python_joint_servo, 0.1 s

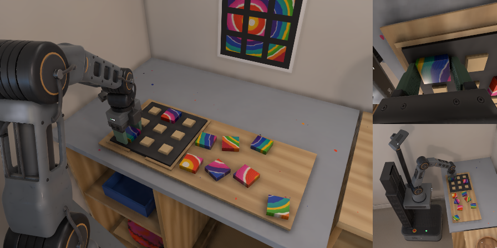R joints -29 17 113 0 50 -70, 416 194 37, 0 0 -100, 99 15 0, 58. Torso joints 361. Base. Camera 23 -393 636, 57 51 -65, 63 -77 -5
arm.servo_j([-0.499, 0.293, 1.977, 0.002, 0.876, -1.227])
arm.gripper.move(0.058)
torso.move(0.361)
base.move(0.000, 0.000, 0.000)

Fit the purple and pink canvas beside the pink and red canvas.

arm.servo_j([-0.499, 0.284, 1.973, 0.002, 0.888, -1.227])
arm.gripper.move(0.065)
